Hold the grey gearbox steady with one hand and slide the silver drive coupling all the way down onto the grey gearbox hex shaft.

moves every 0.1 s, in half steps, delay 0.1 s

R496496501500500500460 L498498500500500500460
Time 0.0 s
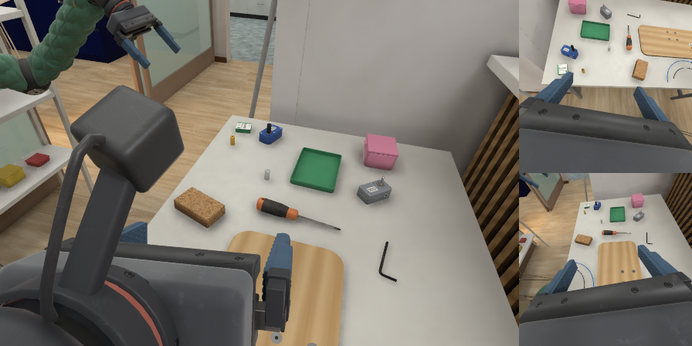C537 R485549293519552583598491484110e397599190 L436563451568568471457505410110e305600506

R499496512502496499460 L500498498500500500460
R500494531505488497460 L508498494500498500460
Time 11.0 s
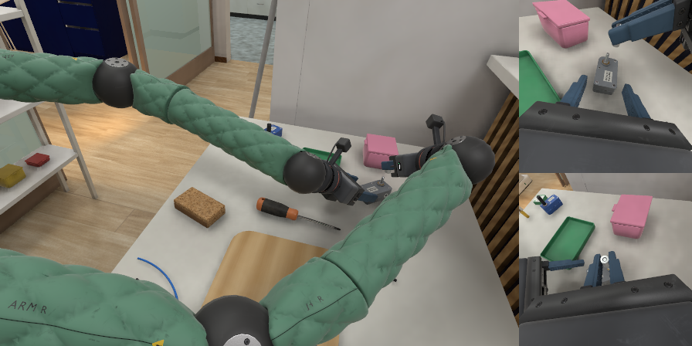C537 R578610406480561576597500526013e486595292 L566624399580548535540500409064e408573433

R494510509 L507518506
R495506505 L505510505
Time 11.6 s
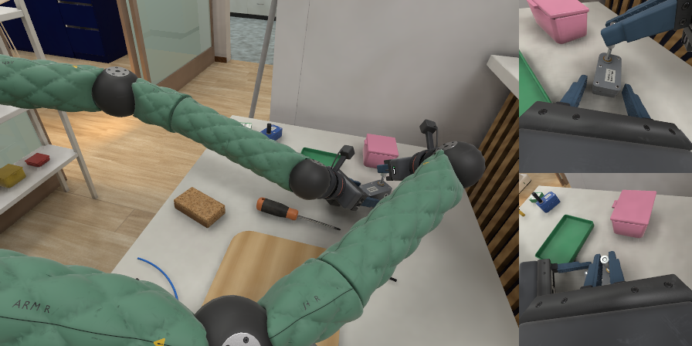C537 R577613408480561576597500526013e486596293 L569629400580549535540500409064e409576429

L498496501500500500464
hold
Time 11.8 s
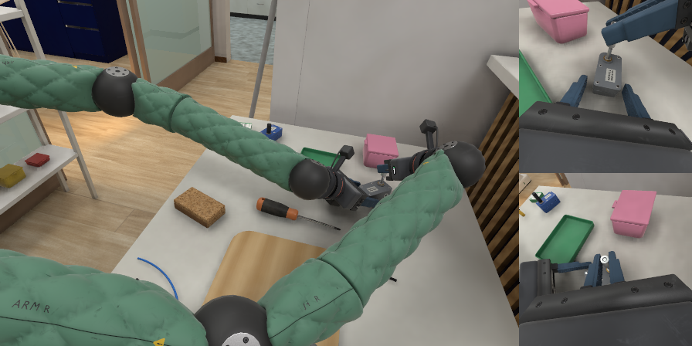C537 R577613408480561576597500526013e486596293 L569629400580549535540500409064e409576429

L496496499
hold
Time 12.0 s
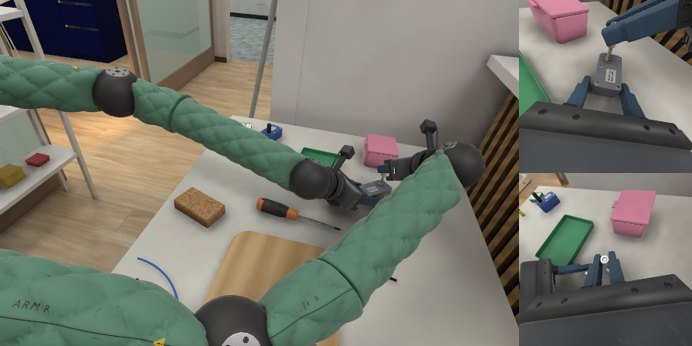C537 R577613408480561576597500526013e486596293 L569629400580549535540500409044e409576428

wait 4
L496498499
hold
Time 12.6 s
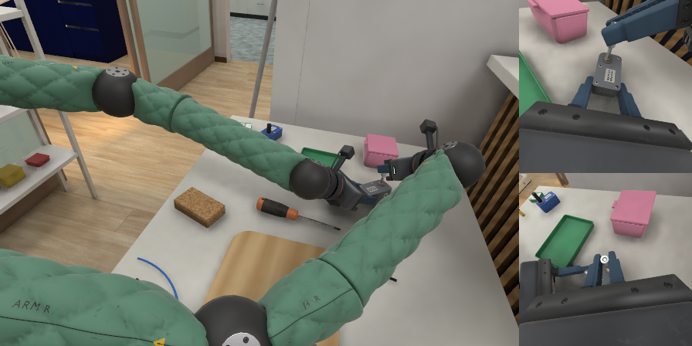C537 R577613408480561576597500526013e486596293 L569629400580549535540500409044e409576428

hold
R498498500
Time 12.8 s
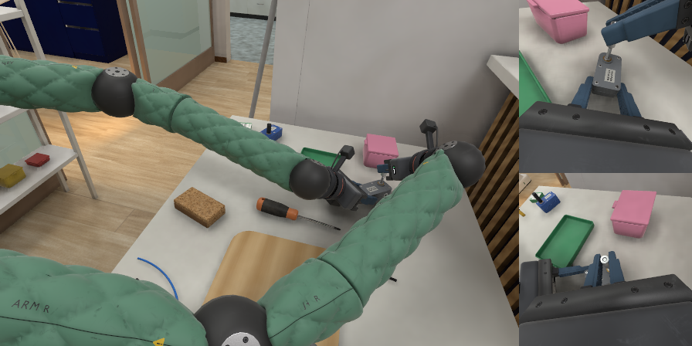C537 R577613408480561576597500526013e486596293 L569629400580549535540500409044e409576428

R500502500
R500504500
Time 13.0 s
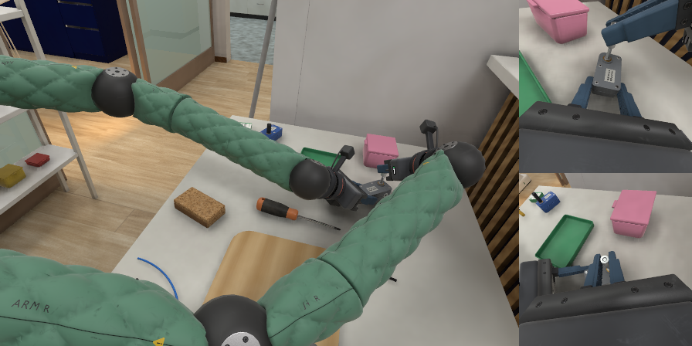C537 R578614408480561576597500526013e486596293 L569629400580549535540500409044e409576428

R498504500
R496504499500496498500
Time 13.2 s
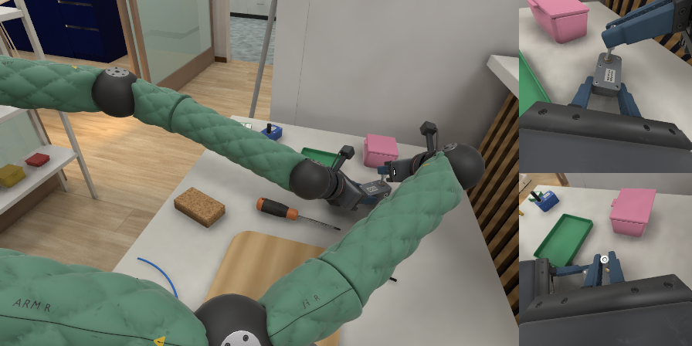C537 R578615408480561576597500526013e486596293 L569629400580549535540500409044e409576428

R496506501500490498500
R496504501
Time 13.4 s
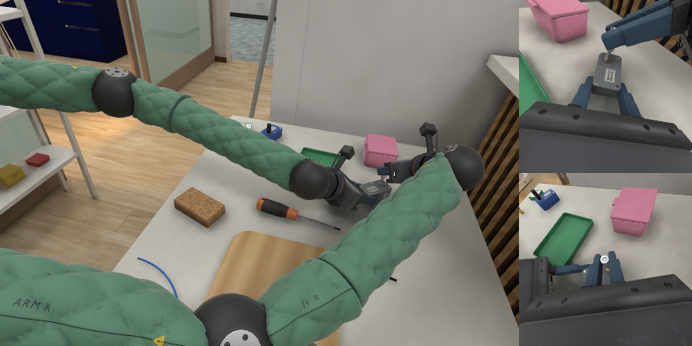C537 R578615408478561576596500528013e485597294 L569629400580548535540500409044e409576428

R498498501500500500500
R498498500500504500500 L494498499
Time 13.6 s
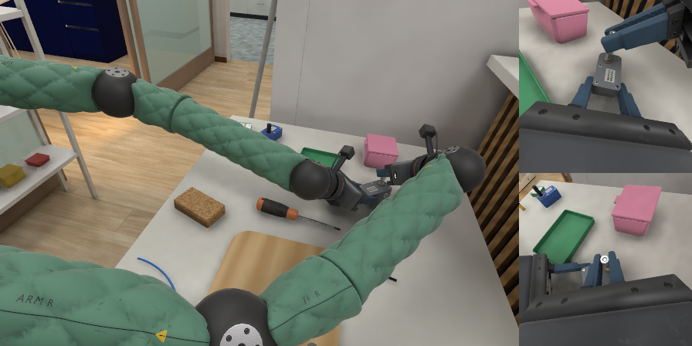C537 R578616408477561575595500530013e486596295 L569629400580548536541500409044e409576428

R498504500
R498508501
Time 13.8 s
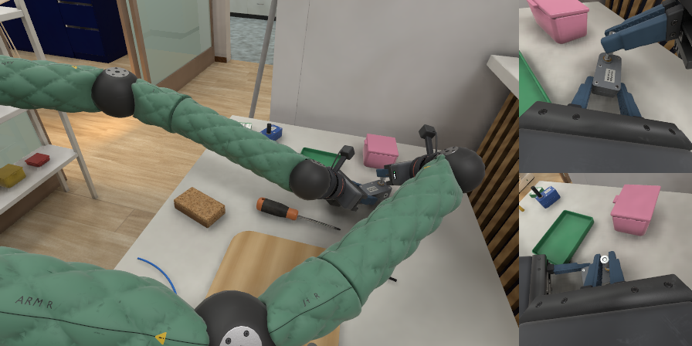C537 R578617408478561576596500528013e486597295 L569629400580548535540500409044e409576428

R498510501
R498508501
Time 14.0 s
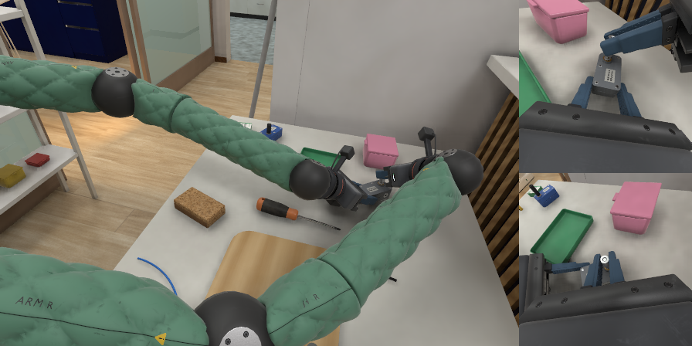C537 R578618408477562576596500529013e485597295 L569629400580548535540500409044e409576428

R498508501
R498506501
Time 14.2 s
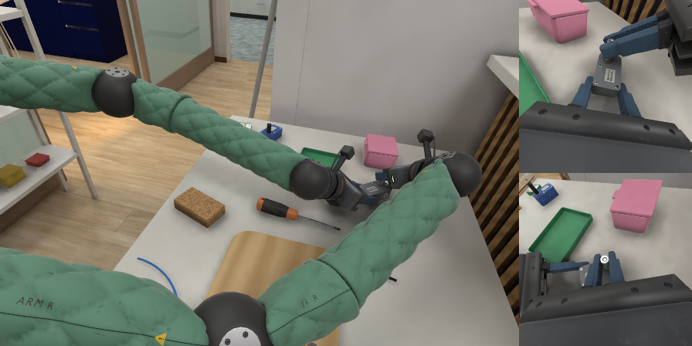C537 R578619408477561576596500529013e485598295 L569629400580548535540500409044e409576428

hold
hold
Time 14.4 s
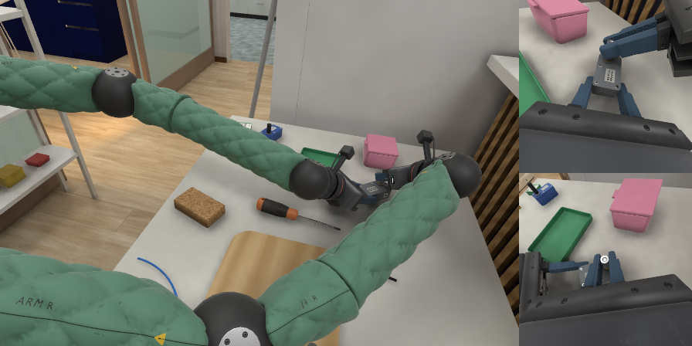C537 R578619408478561576596500528013e485598295 L569629400580548535540500409044e409576428

R496504501
hold
hold
L496496501500500500500
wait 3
